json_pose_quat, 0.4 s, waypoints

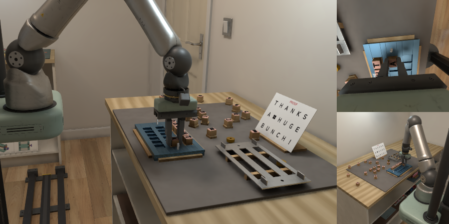R 434 -325 41, 0 0 -100, -100 0 0, 20. Base. Camera 140 -1156 411, 30 90 -31, 95 -30 3
{"arm": {"position": [0.434, -0.325, 0.041], "rotation": [0.001, 0.706, -0.708, 0.000], "gripper": 0.020}, "base": [0.000, 0.000, 0.000]}

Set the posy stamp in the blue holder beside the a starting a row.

{"arm": {"position": [0.434, -0.325, 0.043], "rotation": [0.003, 0.706, -0.708, -0.001], "gripper": 0.031}}
